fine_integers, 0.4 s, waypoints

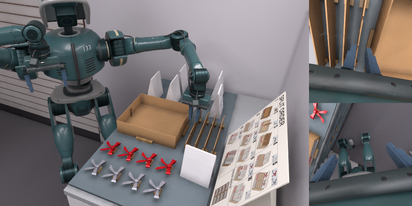R 330 -123 307, 0 0 -100, 0 -100 0, 110. L 489 438 116, -2 0 -100, -75 -67 1, 20. Base. Camera 1239 -61 778, -77 32 -55, 37 93 1
33048,-12275,30673,-31410,11,6,11000,48923,43822,11579,28582,-12820,-219,2027,0,0,0

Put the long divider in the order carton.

33027,-12289,30687,-31408,14,8,11000,48540,44872,6477,29070,-11977,-8,2027,11,-7,-2
